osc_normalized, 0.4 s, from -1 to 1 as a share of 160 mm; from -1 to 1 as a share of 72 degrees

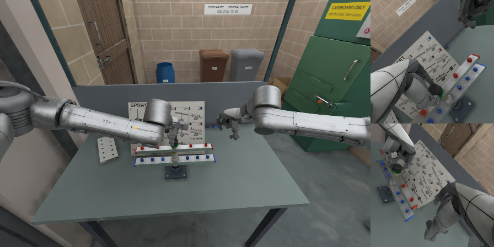R 626 -210 243, 1 1 -100, 88 47 1, 29, tips 15 19 122, 17 81 123, 7 47 80, -11 43 71. L 637 13 210, -1 1 -100, -97 26 1, 17, tips 15 -26 134, 16 -71 135, 7 -48 68, -12 -47 60. Base. Head -4 37. Camera 144 -6 669, 80 -5 -60, -6 -100 0

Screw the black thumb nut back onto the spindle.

[0.000, 0.000, 0.000, 0.000, 0.000, 0.000, 0.44, 0.000, 0.000, 0.000, 0.000, 0.000, 0.000, 0.000, 0.000, 0.000, 0.000, 0.000, 0.000, -0.012, 0.000, -0.003, 0.002, 0.000, -0.527, 0.98, 0.001, -0.062, -0.022, 0.011, 0.062, -0.028, 0.000, 0.000, 0.000, 0.000, 0.000, 0.000, 0.000, 0.000, 0.000, 0.000, 0.000]
